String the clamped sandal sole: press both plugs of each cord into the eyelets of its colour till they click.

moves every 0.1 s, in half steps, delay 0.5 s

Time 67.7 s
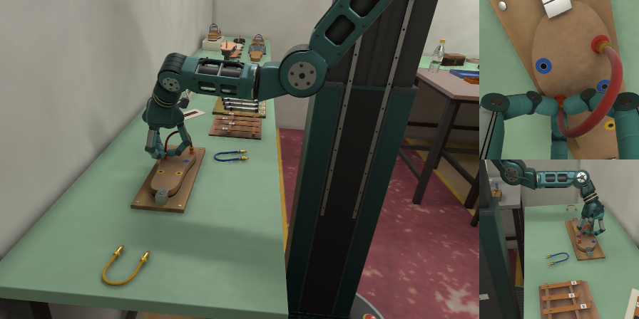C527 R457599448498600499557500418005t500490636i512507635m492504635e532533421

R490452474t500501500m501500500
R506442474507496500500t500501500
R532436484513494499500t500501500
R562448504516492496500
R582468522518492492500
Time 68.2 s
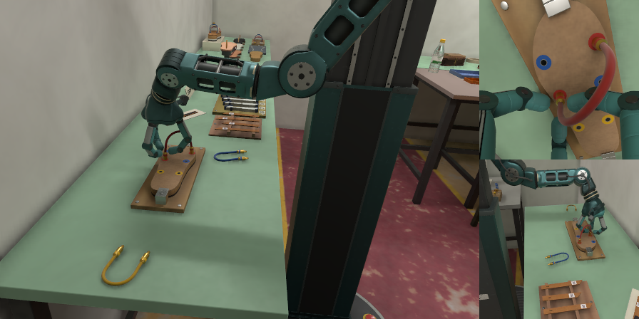C527 R457596447499600499557500418024t500479637i517510636m483510636e533533421

R590494536516494484500
R587512543509494476500
R580530547505496469500
R574542545502498467500
R573548543500498463500
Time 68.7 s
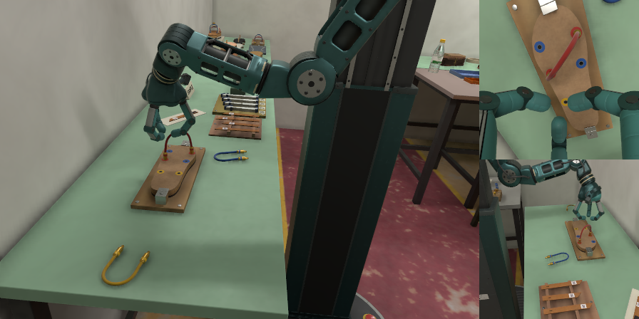C527 R462581443499600506560506420023t500480637i517510637m483510636e538536418

R571550544498498464500
R566550543497498467500
R561546539498498471500
R550538531498498476500
R543532526498498480500
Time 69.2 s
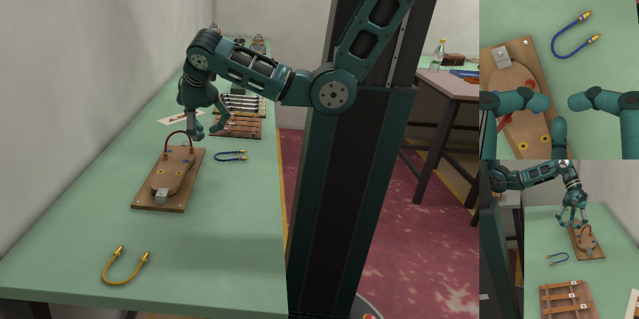C527 R485585454519597515565499424023t500480637i517510637m483510636e549540419

R530524520499498487500
R521518513500500491500
R511508507
R504502502
hold
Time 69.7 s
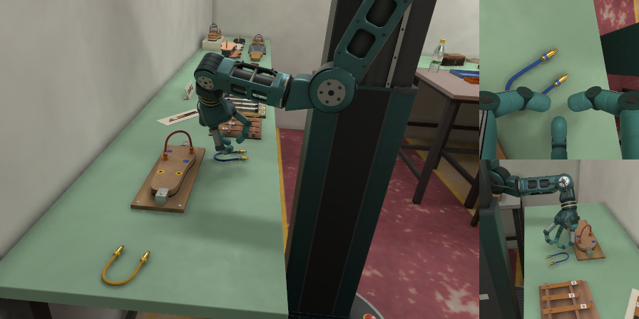C527 R502597464546588513563478425023t500480637i517510637m483510636e549540422

hold
R503508501500498500500
R505518501500496500500
R507526500500496500500
R504526500500496500500
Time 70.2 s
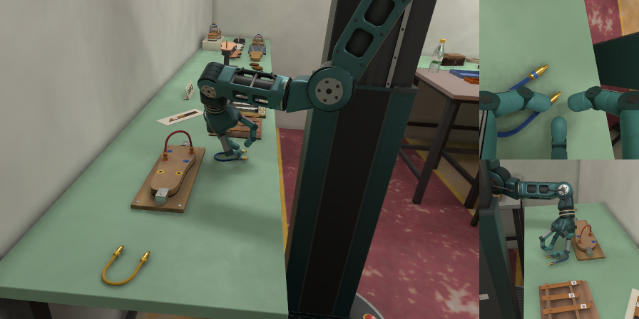C527 R508601467552584512561473426023t500480637i517510637m483510636e549540423

R503522501500496500500
R498516501
hold
R501506497
hold
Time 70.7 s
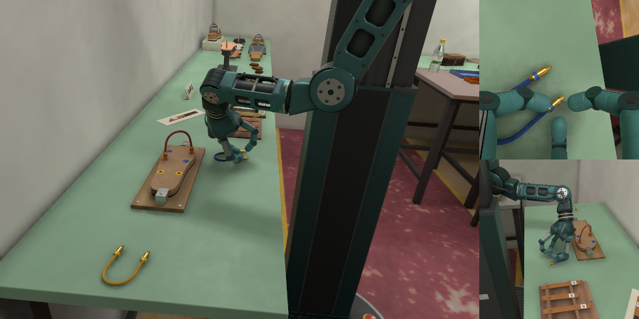C527 R509605468552584514563473427023t500480637i517510637m483510636e550540423

hold
Rt500504501i495497500m504498501
hold
Rt500504500i495497499m504498500
R501504502501500497500t500504500i495497499m504498500
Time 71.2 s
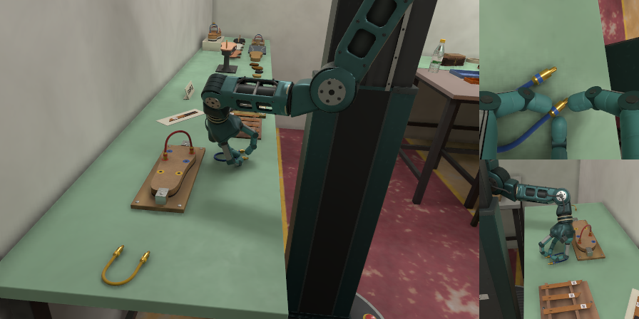C527 R508607468551585515564474428022t500482636i517510637m483510636e550540423

Rt500504500i495497500m504498500
Rt500502500m502499500
Rt500499499i496498500m500500499
Rt500502498i498499499m503498498
R503504501t500504497i496498497m506497496
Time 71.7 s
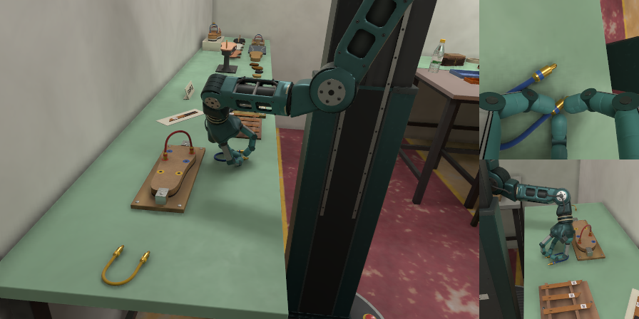C527 R508607467551585514564473428011t500486636i512507636m487507636e550540423

hold
hold
Ri499500500
Ri501500501
hold
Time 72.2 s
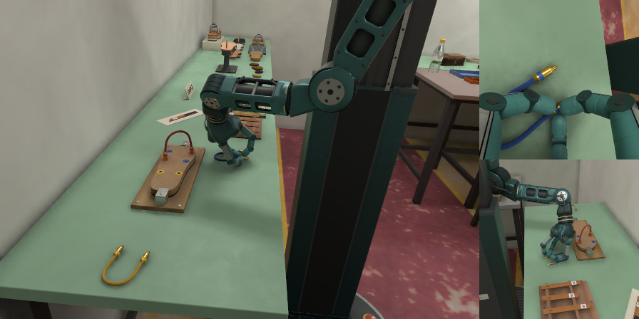C527 R508607468552584515564473428009t500487637i509505636m487507637e550540423

hold
R503494501t500505496i500500501m507495495
R503482501t500506496
R501472502t500505496m506495495
R500472500t500504498i498499498m505497497
R500482500
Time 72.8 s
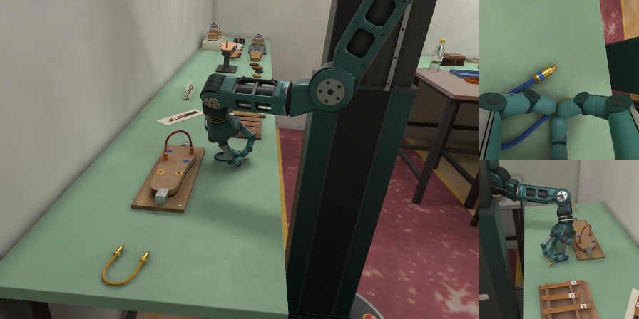C527 R508607468552584515564473428006t500487637i506503634m487507637e550540423

hold
R500498500m505497497
hold
hold
hold
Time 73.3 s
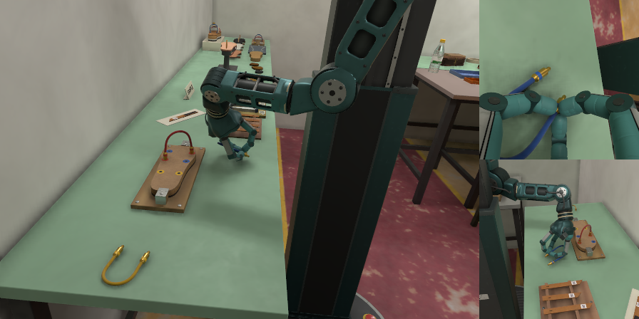C527 R509603468552584515564473428006t500488636i507504636m488507636e551541423

R500486500
R497468499
R490454494498500508500t500504497
R479446491497500518500i497498498
R468446488494502526500
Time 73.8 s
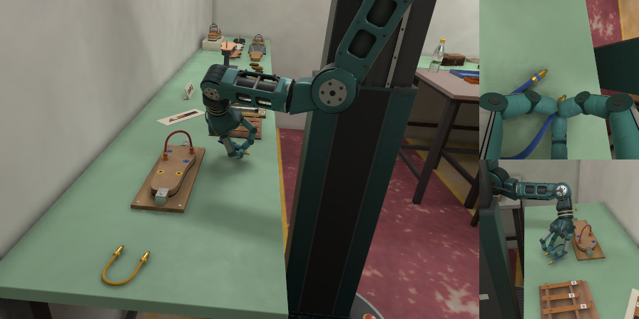C527 R509602468552584515564473428005t500488637i507504634m489507637e551541422

R461448483495502531500
R457452481494500533500
R454456480493500536500
R453460483491500537500
R455462482491498537500
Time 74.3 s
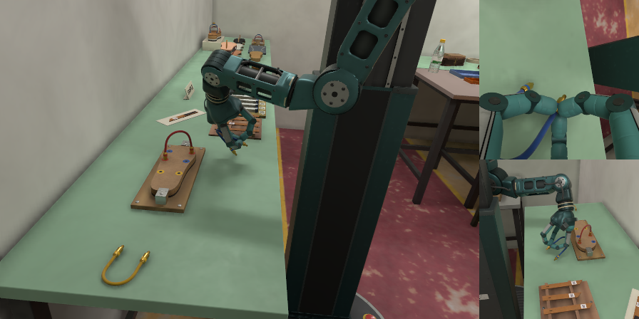C527 R505592466544589514566478428005t500488636i507504634m489507637e553541422

R455464482491498537500
R454466480490498535500
R454468480489500536500
R456472479489500536500
R459476480489500536500
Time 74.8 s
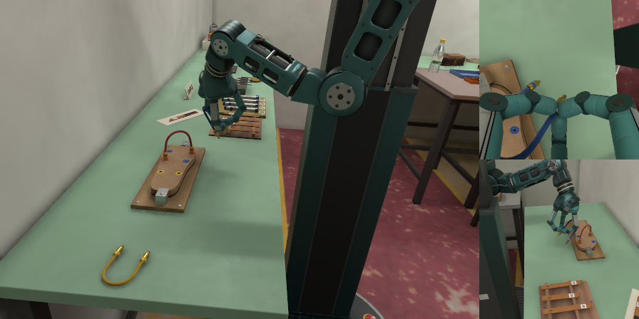C527 R492580462514599507570496429005t500488636i507504634m489507637e556542421

R459484480489500536500
R460506479486500536500
R462530478486500531500
R477560483491500521500m506497496
R493580488496500509500t500505497i496498498m507496495
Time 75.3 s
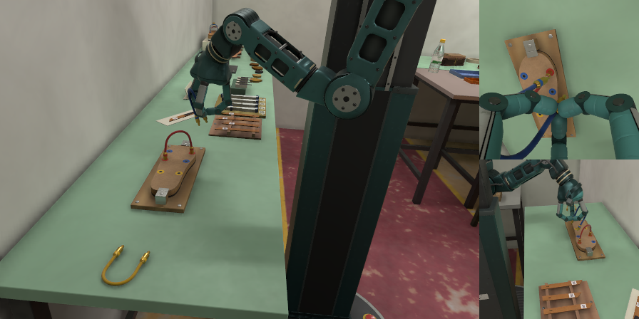C527 R481572457484599499570511429005t500488636i507504634m489507637e558543420

R505580485499500503500
R509564483t500506496i495497497
R510546485t500505497i496498498
R509536488m506496496
R508524493
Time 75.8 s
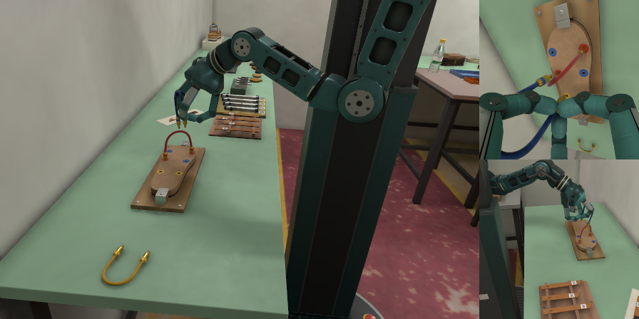C527 R470576451457590489565522428005t500488636i507504634m489507637e565544418

Rt500506496i495497497m508496495
Rm508495494
hold
hold
hold
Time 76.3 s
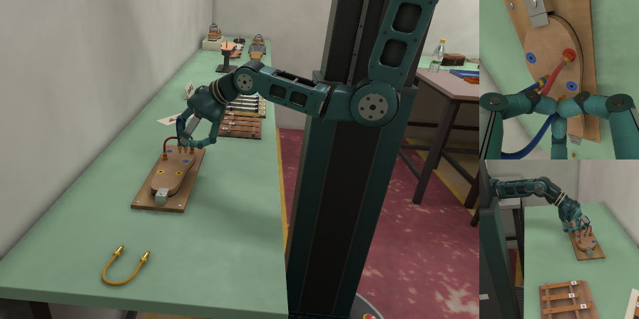C527 R471591447455589489565524428005t500488637i507504635m489507637e569544415

hold
R501516502500500500500
R500526504503500501500
R502526503
R502520503
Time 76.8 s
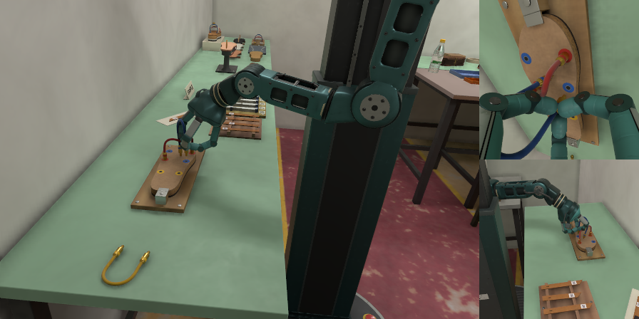C527 R472592447455589489565524428005t500488637i507504635m489507637e570545415

R504516502
R502514503
R501512502
hold
hold
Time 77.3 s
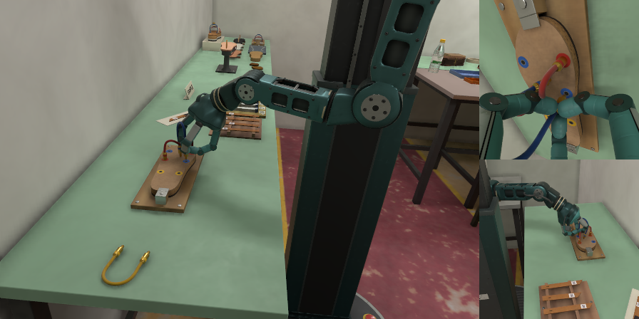C527 R472595447454588490565526428005t500488637i507504635m489507637e570545415

Rt500507495i493496495m510494493
R504510502t500511493i489494492m514492489
R505512504t500512492i488493491m515491488
R506516503i488493490
R504516502t500512491m516491487
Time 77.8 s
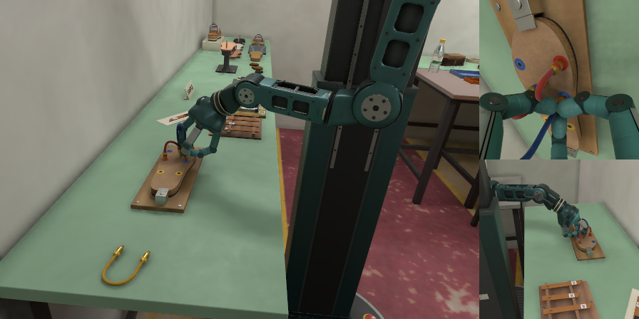C527 R472596447454588491564526428005t500488637i507504635m489507637e570545415

R505518501i488493491
R506518503
R506520503
R506520503
hold
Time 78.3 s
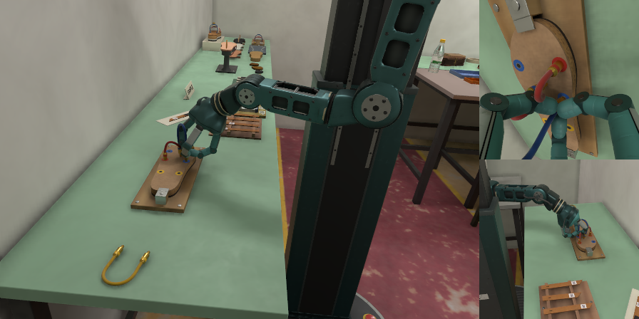C527 R472597448454588490564526428004t500489637i506503634m488507638e570545415

hold
R504510502i489494492
R501506502t500507494i495497496m511494491
R501502502t500497498i506503501m501499496
R501500502t500490500i513508503m494504499
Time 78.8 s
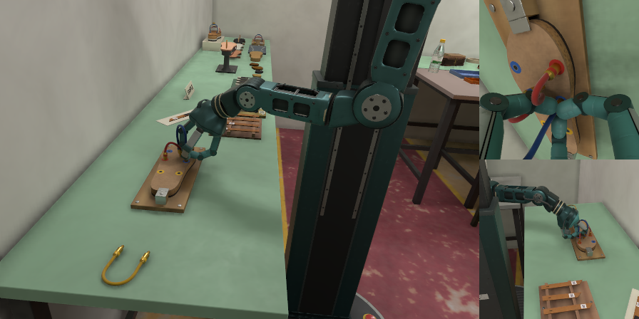C527 R472598448453588491564527428004t500489637i505503633m488507638e571545415

R500498500499506494500t500488501i515509503m492505499
R500494500500514491500t500488502i511506503m492505501
R502488499499520487500t500492501i504503501m496502500
R502484499498524485500t500494500
R502482499499530482500
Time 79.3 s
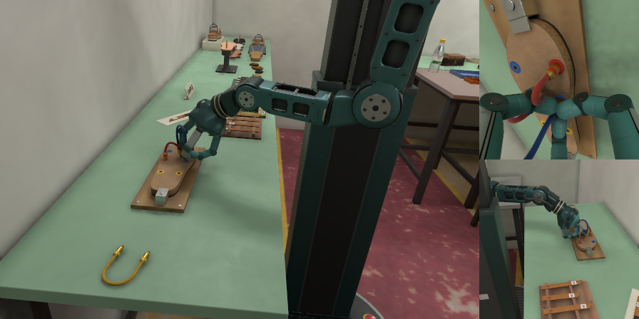C527 R472598447454588490565526428005t500488636i506503633m488507637e570545415

R503480498500532479500t500498501
R505476497500534479500
R505472497501532481500t500500501
R504464495501524486500t500501501
R501454497500514491500t500502500
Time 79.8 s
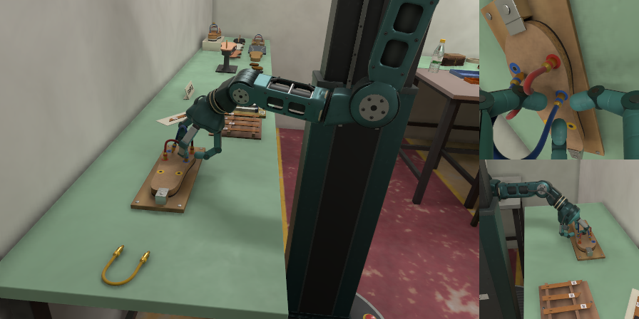C527 R472596447461592496555520419030t500475636i519511636m480511636e567544415

R494450506500500493500t500503500
R488452516502490492500
R478464531503482489500
R471478542503478489500
R468492548503478489500
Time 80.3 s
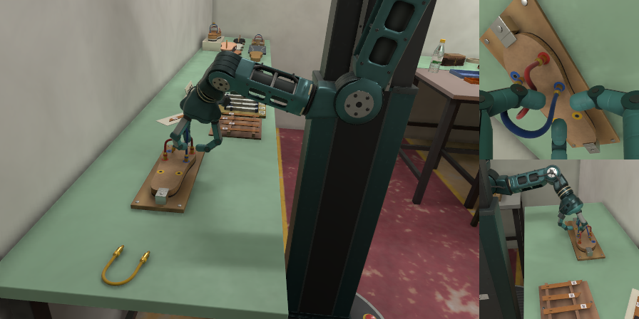C527 R474590446475597504537514408030t500475637i519511636m480511636e559543416

R468500548506478490500
R470504545504478491500
R473504538504480491500
R478504531503484494500
R483504523504488495500
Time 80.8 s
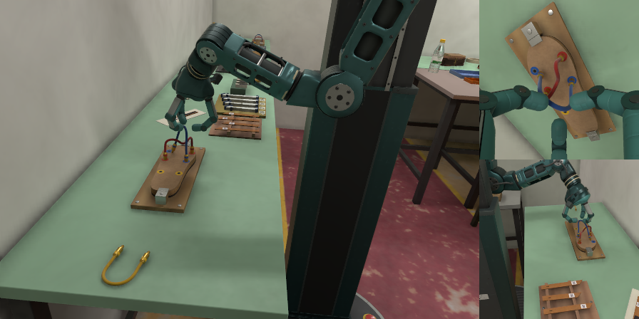C527 R470579451482598504546512412028t500478637i519511636m480511636e550541419

R492502514
R499500505500498500500
R500500500
R500500500500500500500
hold
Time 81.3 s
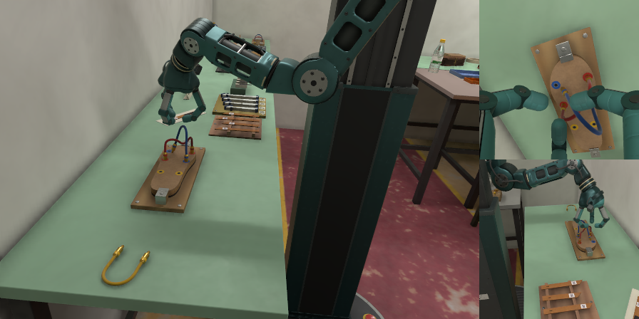C527 R462580463491599505563510423028t500478637i519511636m480511636e540536425

R499502498
R499512494500496500500
R497526490499492503500
R497536486499490503500
R498542485499488503500
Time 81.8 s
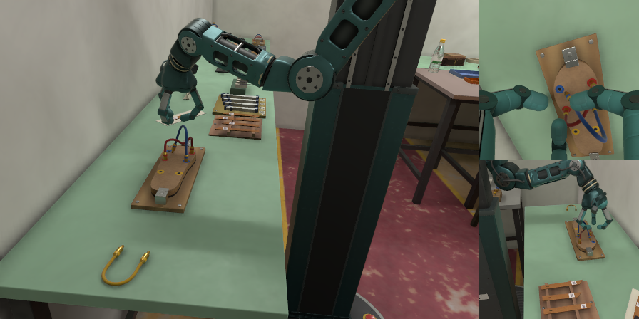C527 R462580464492599505565510424028t500478637i519511636m480511636e539536426

R498542488499486505500
R500542491498484508500
R501538495500482507500
R506536494500482504500m500500501
R504530495m499501503
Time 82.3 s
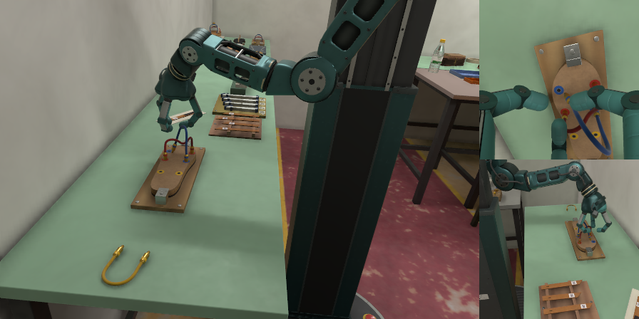C527 R461587462490599504570510429028t500478637i519511636m480511636e541537425

R501524497502496499500
R499520498501500497500m497502504
R501518497m495503505
hold
Rm493504506
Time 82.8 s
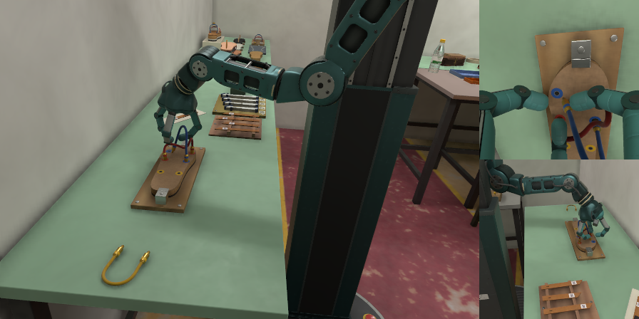C527 R460593460483599501578514439026t500478637i519511636m483510634e544538425

Rt500503500i498499500m497502504
R501508495500500488500t500502499i498499499m499500501
R501502495494500478500t500508496i490494494m508495495
R500504493491500473500t500503500i497498500m501499501
R505508493491500468500t500506497i493496496m506497497
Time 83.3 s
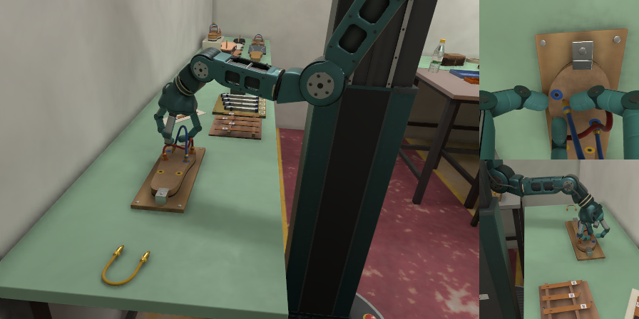C527 R460594460483599499579513440026t500478637i519511636m484509635e545538425

R507510492490498471500t500498502i502501503m497502504
R509512492492498477500t500503499i496497498m503498500
R509512495497500486500t500498502i503502503m496503505
Rm496503504
Rm494503505
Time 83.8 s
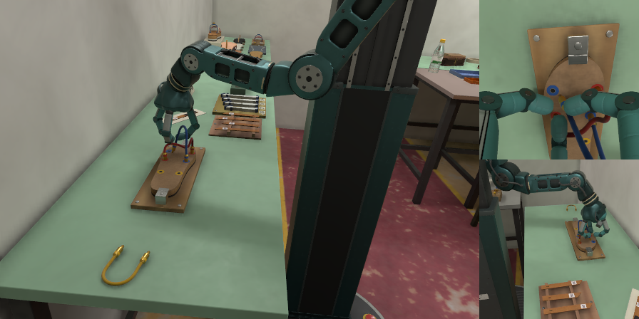C527 R461593459496600493580499440014t500484635i513508634m488507633e540536427

Rt500499501
Rm497502503
hold
R504508495
R508510493m500500501
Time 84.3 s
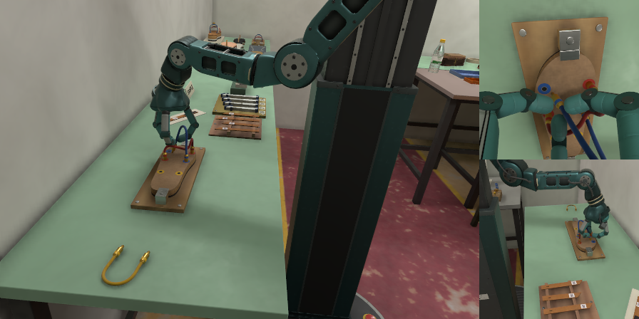C527 R462594458509599488579485441016t500483636i514508636m486508635e532531430

R508510493
Rm501499501
hold
hold
R503510498t500504500i496498500m505497499
